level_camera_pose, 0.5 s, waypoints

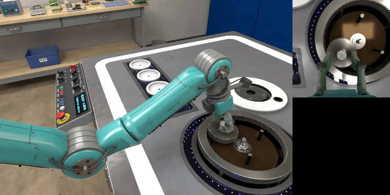R 231 459 490, 31 94 11, 34 0 -94, 50. Camera 538, -3 58 82, 100 5 0
R558615372531594511534500406050

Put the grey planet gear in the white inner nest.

R559617373532594512534500406010
